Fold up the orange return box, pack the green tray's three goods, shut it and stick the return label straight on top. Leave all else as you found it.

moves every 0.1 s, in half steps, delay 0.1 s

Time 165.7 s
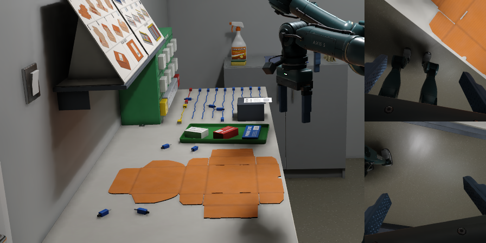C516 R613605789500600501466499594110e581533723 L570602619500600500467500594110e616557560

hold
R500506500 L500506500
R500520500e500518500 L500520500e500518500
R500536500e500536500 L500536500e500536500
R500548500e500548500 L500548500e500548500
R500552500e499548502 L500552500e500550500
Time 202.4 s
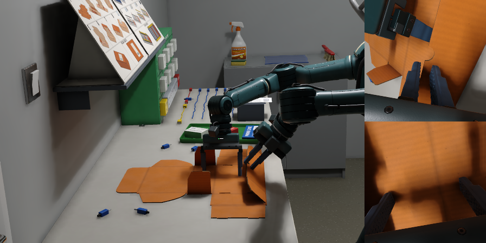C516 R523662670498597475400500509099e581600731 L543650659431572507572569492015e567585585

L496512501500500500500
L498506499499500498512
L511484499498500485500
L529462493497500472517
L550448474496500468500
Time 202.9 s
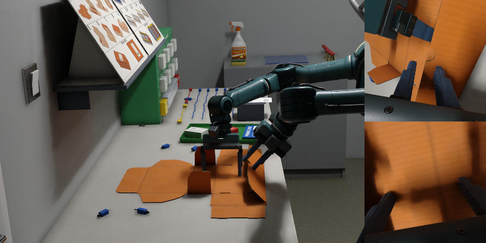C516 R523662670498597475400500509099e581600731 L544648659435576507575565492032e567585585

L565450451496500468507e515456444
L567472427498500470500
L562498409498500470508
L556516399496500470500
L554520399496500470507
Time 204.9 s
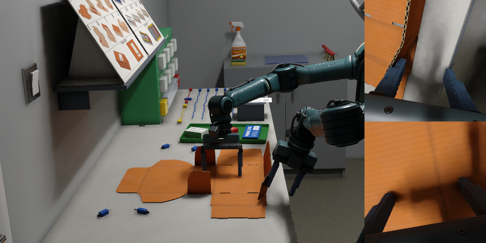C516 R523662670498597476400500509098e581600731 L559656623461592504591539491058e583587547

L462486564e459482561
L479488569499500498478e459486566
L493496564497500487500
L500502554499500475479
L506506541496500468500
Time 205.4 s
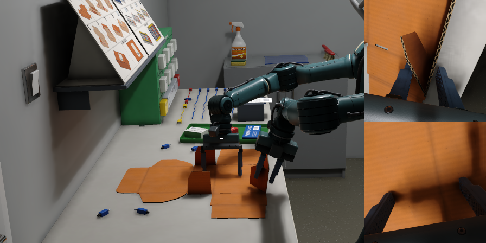C516 R523662670498597476400500509098e581600731 L552654639468595503594532490030e573585563

L506506533499502466486
L504504522500502477500
L505502512
L503500503500500500500
L501500498500500500515
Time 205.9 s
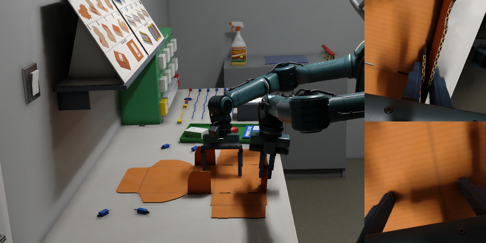C516 R523662670498597476400500509098e581600731 L554655645487599501598514489013e570586570

L493492494
L489480487500500500520
L492462485
L497448489500500500509
L498440491
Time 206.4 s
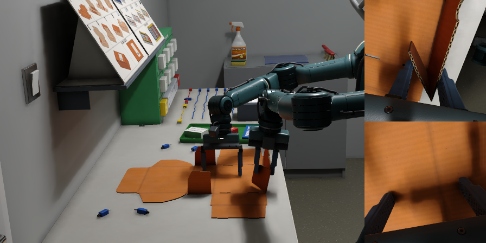C516 R523662670498597476400500509098e581600731 L553649642486599501598514489039e571584568

R506516502500500500496 L496444493500500500509e508470488
R504480509504500501500 L476466506503500497500e502482501
R503438521507500504491 L457492521506500493510e492500521
R498398529509502506500 L446506533506500493500e487508532
R510396534509502506494 L446510533506500493511
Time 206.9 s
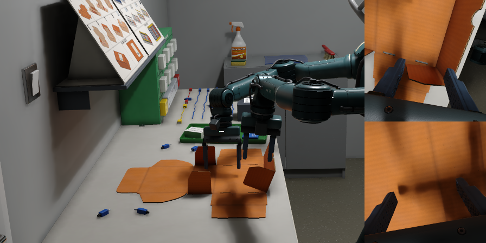C516 R523654673496598479400498509090e582597733 L547640644489599504599511490061e571579568

R534418542511502507500e517448552 L446510531508500494500
R558442555511502505495e534454573 L448512530508500494511
R578466563509502505500 L459522528508502494500
R586480565509502505495 L468532527508502494510
R590488566509502505500 L479544523508500494500
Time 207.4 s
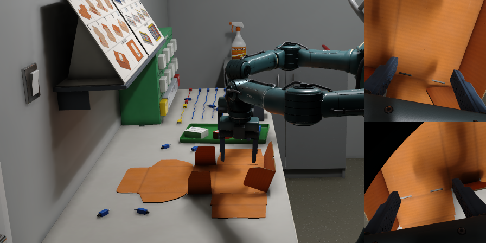C516 R536637686490599487401491511075e588585749 L534644652496599511599505489084e568583577

R591492562510500503495 L488552520508500494509
R596504553510500503500 L495558517506500493500
R599518541509502505494 L499558518505500495500
R600534527509502505500e548502544 L501552513505500497500
R602544515509502505495 L500544506e500520506
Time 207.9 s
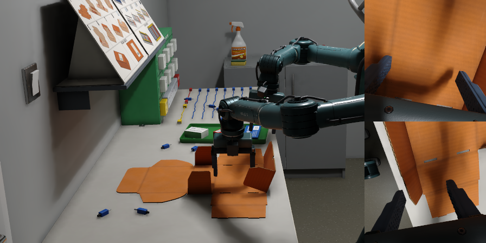C516 R560637699485599495402485511063e602584767 L532658657501599516599501490098e567593582

R599548508510500503500 L499536502
R593546509508500502500 L500532500501500498503
R561530506 L500524500
R520512503502502501500 L500524500
hold
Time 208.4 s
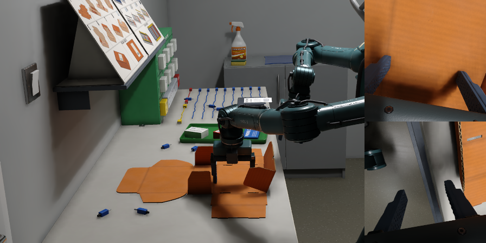C516 R581647702481598501402481511057e610586773 L532662657502598518599500489100e567596583

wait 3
L502524501500500500500
hold
R496502501
hold
R496504501
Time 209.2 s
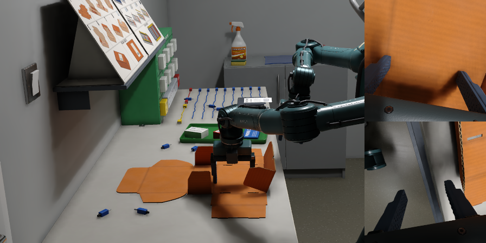C516 R581647702482598502402481511057e610587773 L532662657502598517599500489100e567596583

hold
hold
R485528502501500513500
R470552504503498526500
R455554506503498528500
